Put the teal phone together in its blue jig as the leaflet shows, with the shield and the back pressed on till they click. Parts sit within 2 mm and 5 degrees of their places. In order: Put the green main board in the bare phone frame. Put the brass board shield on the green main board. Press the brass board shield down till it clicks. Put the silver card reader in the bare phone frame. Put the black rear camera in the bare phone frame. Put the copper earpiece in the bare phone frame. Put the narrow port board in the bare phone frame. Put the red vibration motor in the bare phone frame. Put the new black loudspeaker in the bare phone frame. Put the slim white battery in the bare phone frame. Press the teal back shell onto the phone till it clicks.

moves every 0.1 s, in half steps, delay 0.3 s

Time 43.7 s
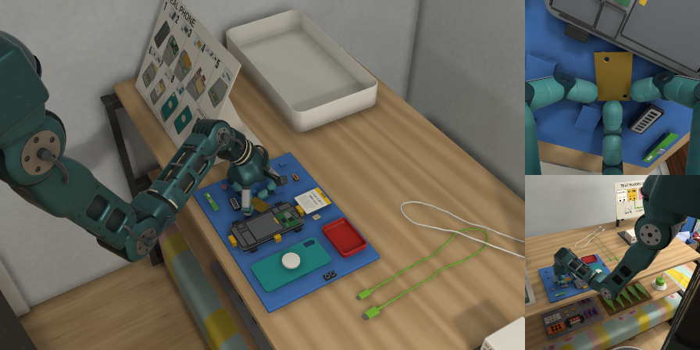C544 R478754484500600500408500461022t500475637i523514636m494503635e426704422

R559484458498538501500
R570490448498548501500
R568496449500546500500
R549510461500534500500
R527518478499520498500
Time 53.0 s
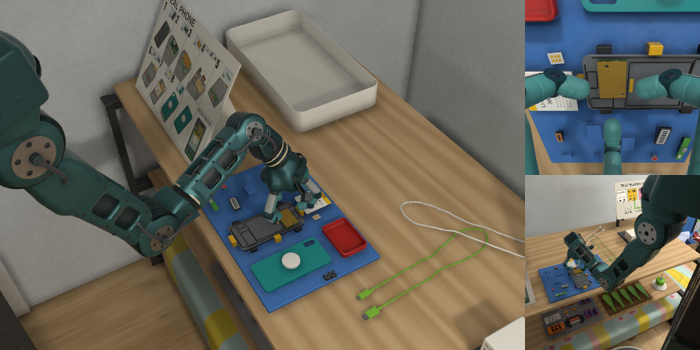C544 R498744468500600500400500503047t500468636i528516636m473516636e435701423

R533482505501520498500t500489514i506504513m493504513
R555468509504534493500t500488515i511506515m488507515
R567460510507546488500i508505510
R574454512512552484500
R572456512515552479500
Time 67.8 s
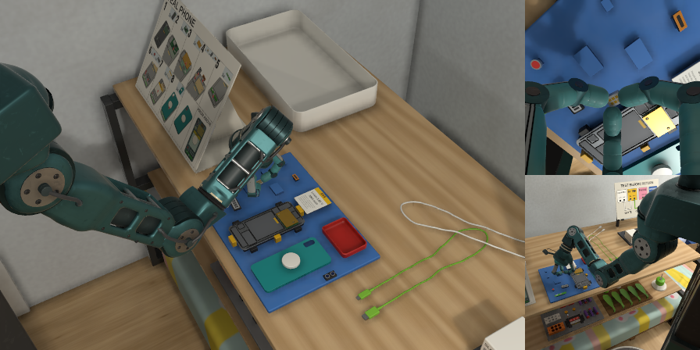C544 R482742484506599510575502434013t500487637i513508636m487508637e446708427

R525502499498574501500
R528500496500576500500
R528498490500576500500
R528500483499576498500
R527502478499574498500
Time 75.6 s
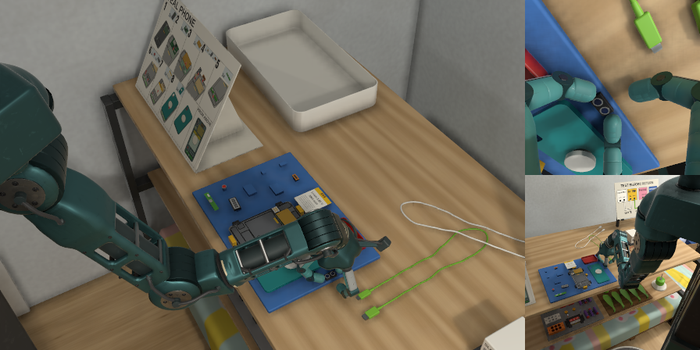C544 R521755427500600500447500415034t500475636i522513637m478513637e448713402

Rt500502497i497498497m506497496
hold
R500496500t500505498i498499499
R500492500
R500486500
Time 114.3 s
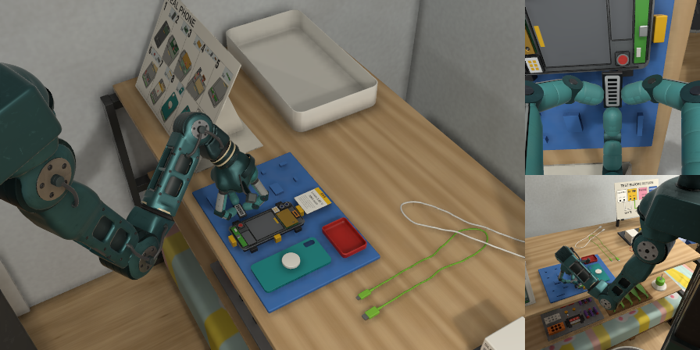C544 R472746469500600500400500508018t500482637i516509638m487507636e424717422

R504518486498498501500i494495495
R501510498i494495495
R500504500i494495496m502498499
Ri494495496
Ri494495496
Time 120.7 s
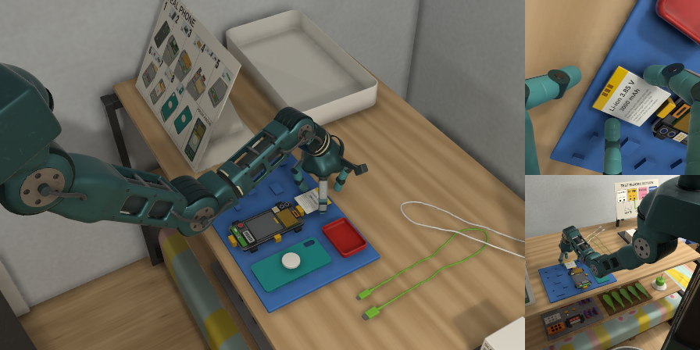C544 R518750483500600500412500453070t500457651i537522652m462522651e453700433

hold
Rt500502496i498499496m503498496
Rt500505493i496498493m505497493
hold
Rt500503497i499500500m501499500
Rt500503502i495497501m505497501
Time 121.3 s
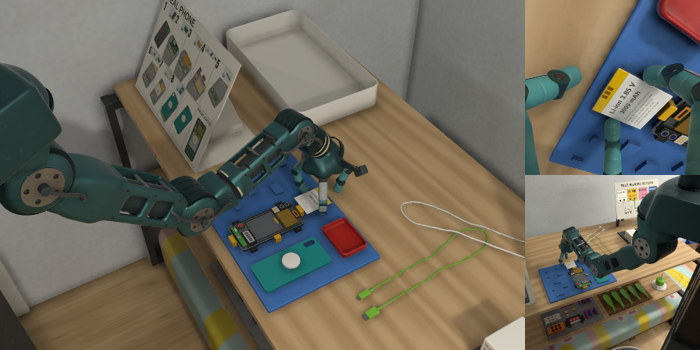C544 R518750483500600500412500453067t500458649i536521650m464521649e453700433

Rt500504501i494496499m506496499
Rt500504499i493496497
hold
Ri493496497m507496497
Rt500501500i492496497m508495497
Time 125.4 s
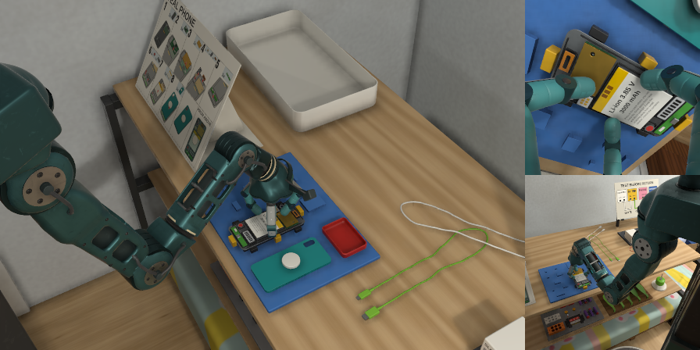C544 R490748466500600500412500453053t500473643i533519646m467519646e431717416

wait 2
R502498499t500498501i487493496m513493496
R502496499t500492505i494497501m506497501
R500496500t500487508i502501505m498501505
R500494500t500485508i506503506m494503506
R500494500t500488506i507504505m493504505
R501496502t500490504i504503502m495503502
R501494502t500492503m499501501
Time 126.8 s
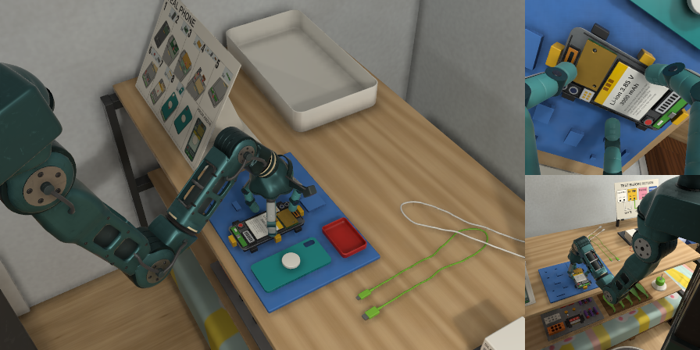C544 R490745466500600500412500453075t500452654i539522653m461523653e432717417

R500488500
hold
hold
hold
R508502483500508500500t500506493i495497494m505497492
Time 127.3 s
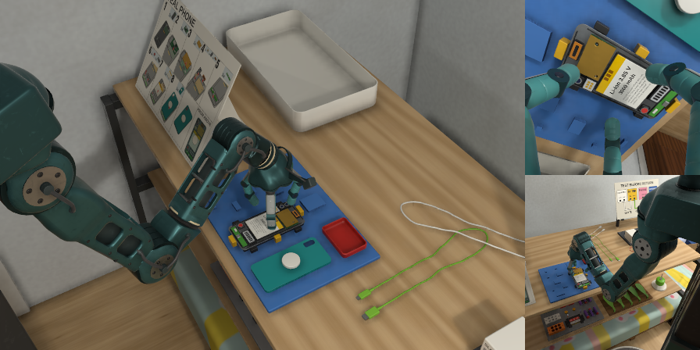C544 R491740466500600500412500453073t500455653i539523652m461522653e433716419

R514504463500520500500t500510488i490494486m510494484
R521508438500534500500t500512485i489494485m510494485
R527512419500542500500t500509494i496498498m503498499
R526518411500546500500t500510497i489494497m510494498
R523520414498546501500t500497502i499499497m501499497
R518520432498536499500t500496498
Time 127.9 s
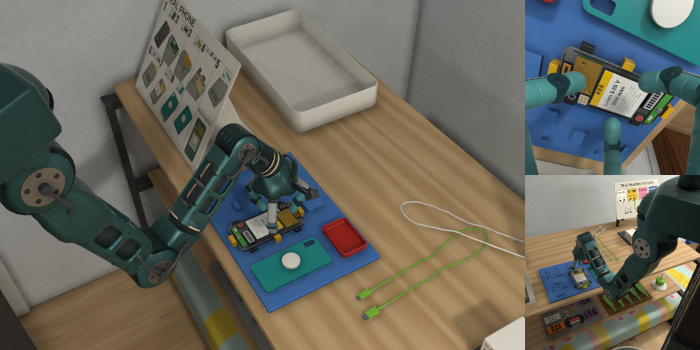C544 R493741458500600500406500466052t500465642i529517641m471517640e433717416

R512514455498524499500t500498497i503501497m498501497
R503508476500512500500t500501497i502501499m498501499
R500502494500504500500
R500500500t500500499
hold
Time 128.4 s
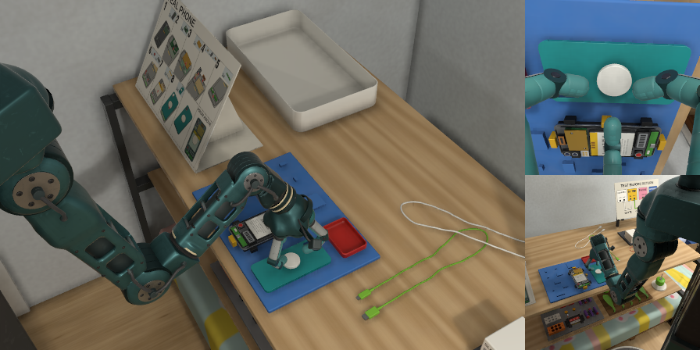C544 R499746439500600500400500501046t500467638i526515637m474515636e431719409

R500502500
R501514502
R501526502
R500528500
R500524500
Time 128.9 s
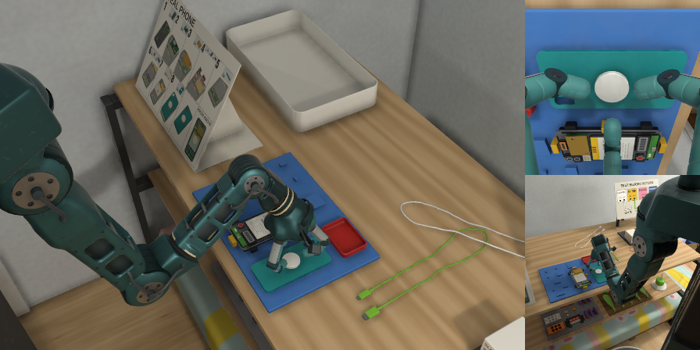C544 R499746438500600500400500503046t500469636i527515636m473515636e431719408

R500518500
R500510500
R500504500
hold
hold
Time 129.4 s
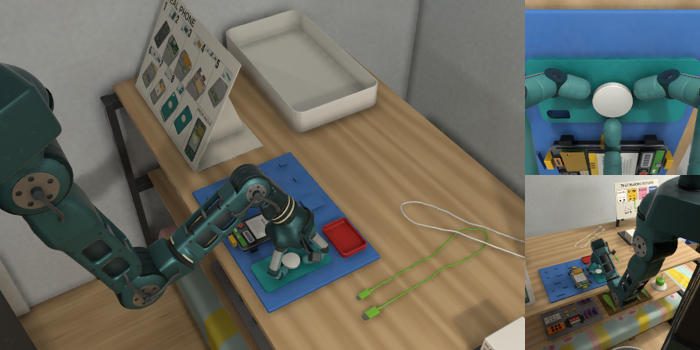C544 R499752438500600500400500503046t500469636i527515636m473515636e429719407

hold
Rt500504500i496498500m504498500
hold
Rt500504500i496498500
Rt500505500i496498500m504498500
Ri496498500m504498500
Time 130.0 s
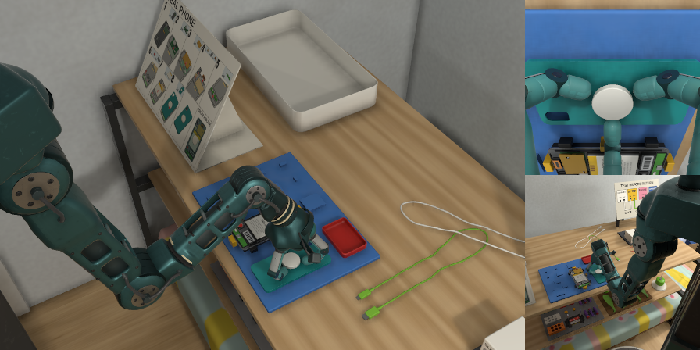C544 R499753438500600500400500503042t500470636i525515636m475515636e429719407

Ri496498500m504498500
Rt500500499i498499499m502499499
Rt500503497i494496496m506497496
Rt500506495i490494493m510494493
hold
R500498500t500506497m509495495
R500494500
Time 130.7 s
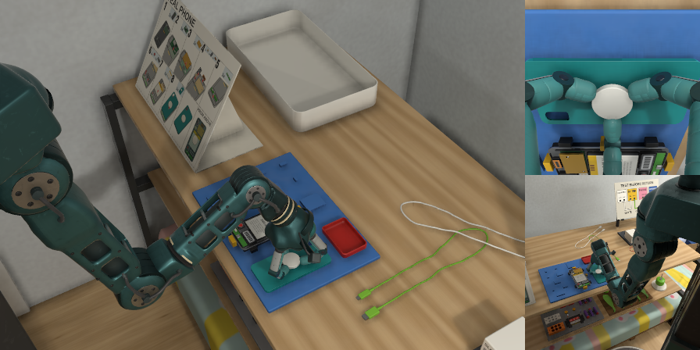C544 R499753438500600500400500503034t500474636i521512637m478512636e429719407

R500488500
R500484500
R501476502
R499468502
R489466520
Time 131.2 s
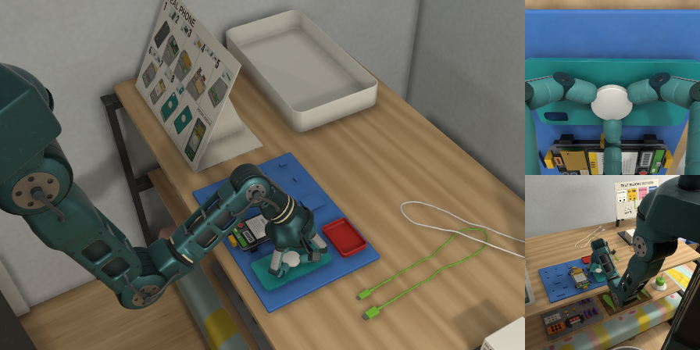C544 R499751438500600500400500503032t500475635i521512635m479512635e429719407

R473472551
R463482573
R457490581
R457496581
R457498581
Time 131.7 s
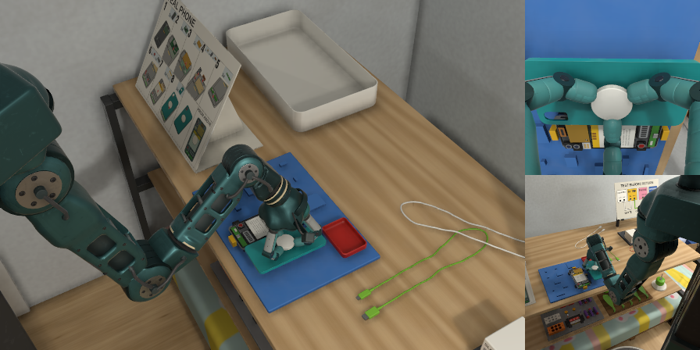C544 R496744445500600500400500503032t500475635i521512635m479512635e431718411

R463504567
R476512547
R488514524
R496510507
R500506500
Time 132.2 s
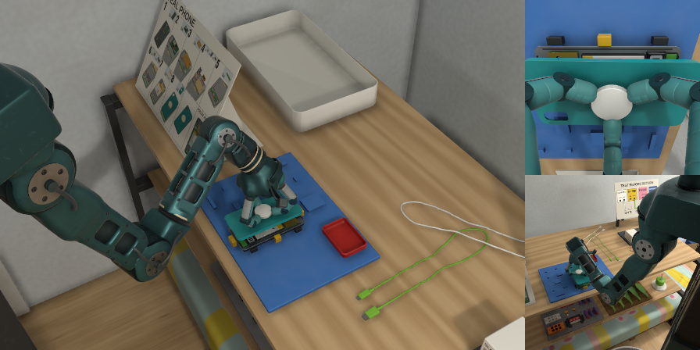C544 R485743465500600500400500503032t500475635i521512635m479512635e430716420

hold
R500500500
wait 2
R505502494
R511504488
R513506486500498500500
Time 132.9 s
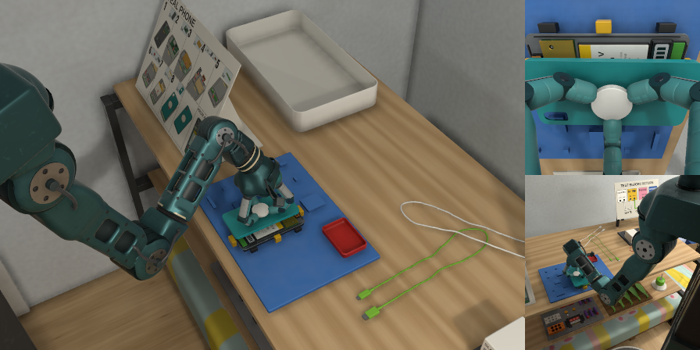C544 R484746467500600500400500503032t500475635i521512635m479512635e429716421

R511508486
R508508491
R505508496
R501508498499500498500
R500508500
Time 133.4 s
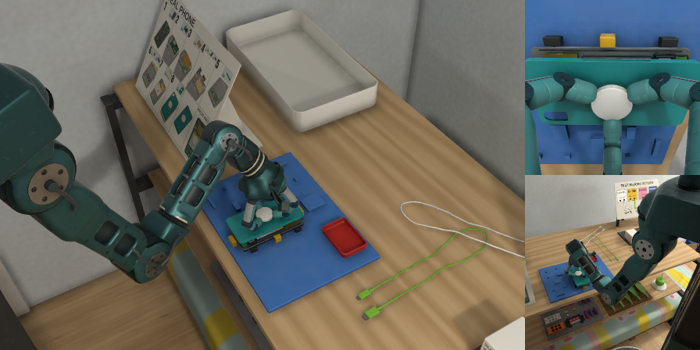C544 R486747464500600500400500502032t500475635i521512635m479512635e429717419

R498506501
R500504500
hold
R500502500i492494495m508494495
Ri492494495m508494495
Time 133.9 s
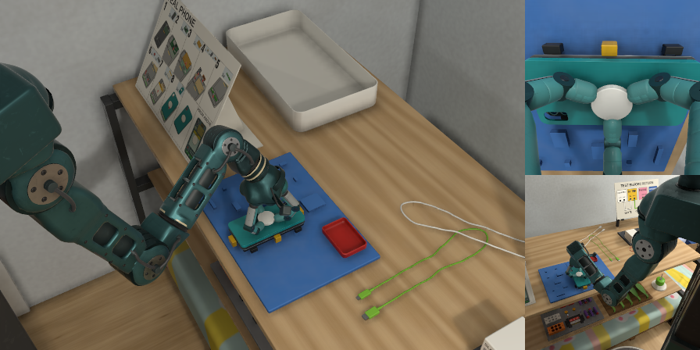C544 R487749464500600500400500502032t500475635i521512635m479512635e429717418

Ri492494495m508494495
Ri491493494m509493495
R500502500t500507497i490493494m509493494
R500506500i490493494m509493494
R500508500i490493494m509493494
R500512500i490493494m509493494
R500518500i490493494m509493495
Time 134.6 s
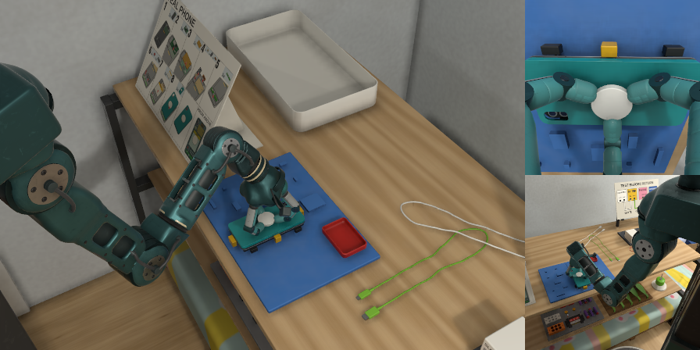C544 R487750464501600500400501502032t500475635i520512635m479512635e429717418

R500522500i490493494m509493495
R500526500i491493495m509493495
R498532501
R498532501
R498532501
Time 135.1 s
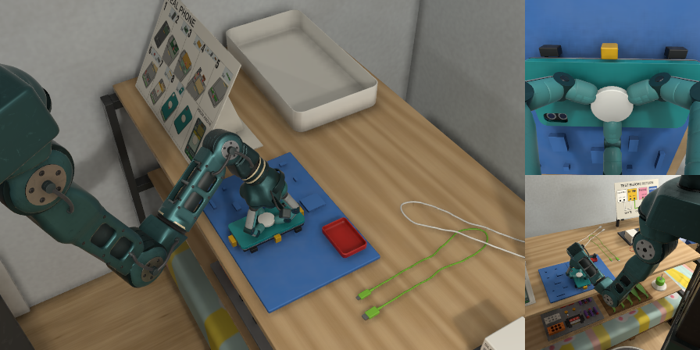C544 R487751464501600501400501502031t500476634i520512634m480512634e428717418

hold
R498530501
R500520500
R500508500
R500500500
R500494500
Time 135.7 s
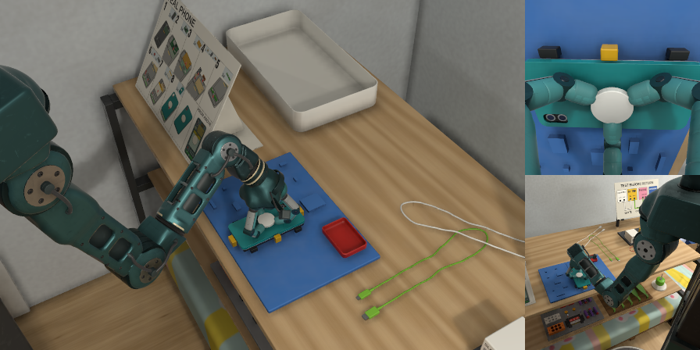C544 R487751464502600501400502502031t500476633i521512632m480512633e428717418

hold
R500498500t500507497i489494494
hold
hold
Rt500504498i494497497m506497497
Rt500499500i499500500m501500500
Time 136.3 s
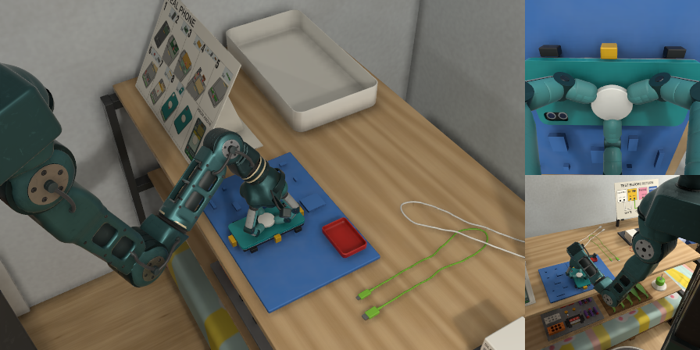C544 R487750464501600500400501502032t500475635i520512635m479512635e428717418

Ri501500500m499500500
Rt500498500i501501500m499501500
Rt500498500i502501500m498501500
Rt500497500m498501500
Rt500495500i505503500m495503500
hold
Rt500498501m497502501
Rt500499501i502501501
R500498500
R500494500
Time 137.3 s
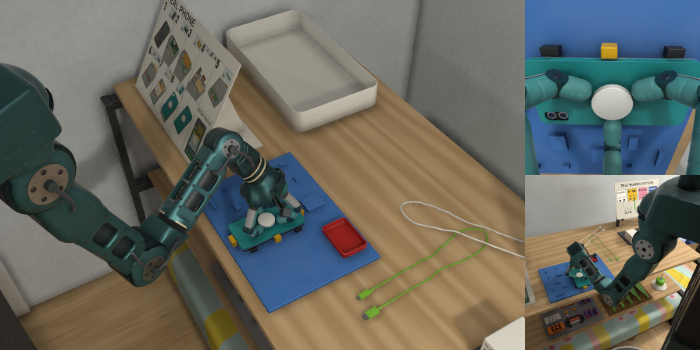C544 R487750464501600500400501502044t500469636i526515636m474515636e429717418

R500484500
R498472501
R500468500
R500472500
R500482500
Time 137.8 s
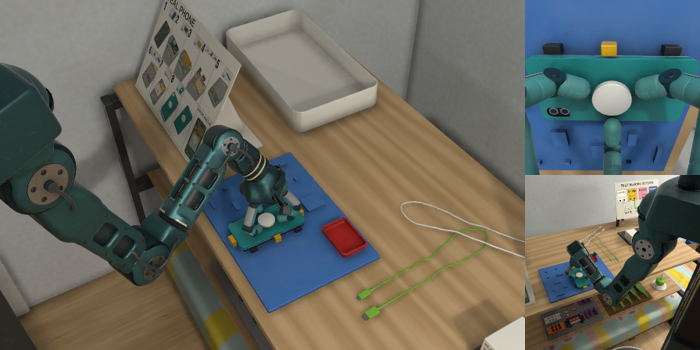C544 R487748464500600500400500502047t500468637i528516637m473516636e429717418

hold
hold
hold
R500480500t500496505i505503507m494503507
R498458499t500490514i510506515m490506515
R485436486t500486515i510506513m490506513
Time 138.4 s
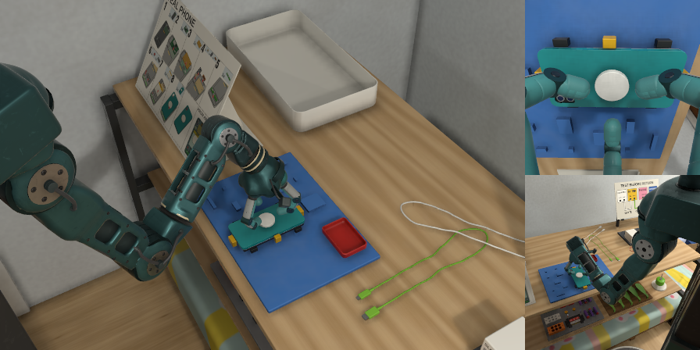C544 R487743464501600500400501502047t500468637i528516637m473516636e430716420

R470424469t500489510i509505509m491505509
R465420460503498495500
R470422461503496489500m497502502
R486436473502496487500
R502452487502496487500t500498500
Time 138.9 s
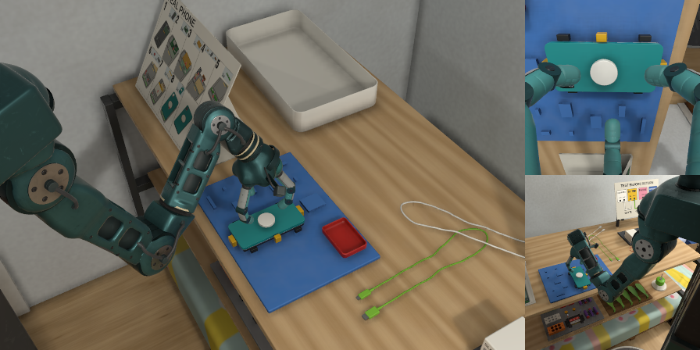C544 R483730461501600500400501502073t500455652i539522651m461522651e432715422

R507474494
Rt500499500
R500500500500500500500
hold
hold
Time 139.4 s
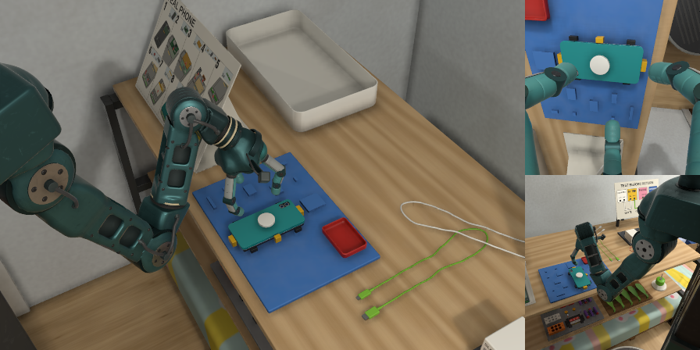C544 R481715455511599504401511499080t500452653i542524652m458524653e433714424

hold
hold
hold
hold
hold
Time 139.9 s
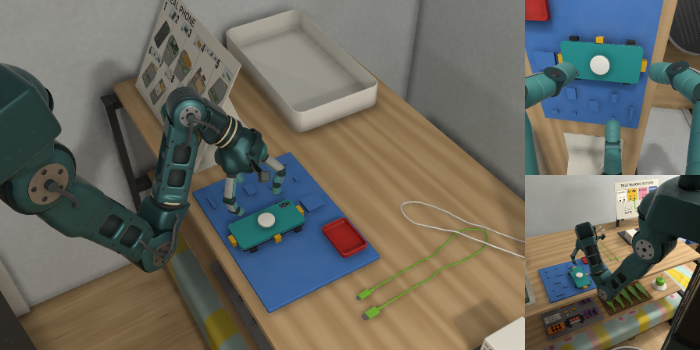C544 R481715455511599504401512499080t500452652i542524652m458524653e433714424

hold
hold
hold
hold
hold
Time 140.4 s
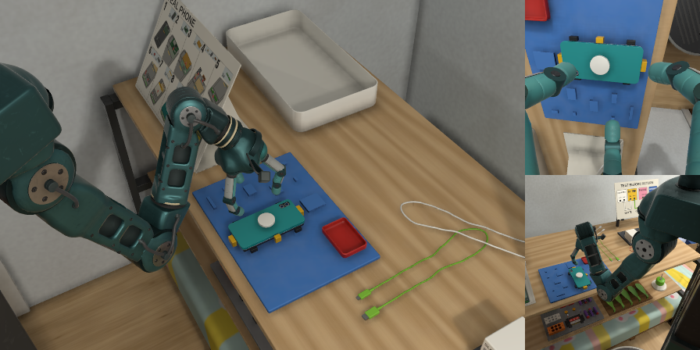C544 R481715455511599504401511499080t500452652i542524652m458524653e433714424

done
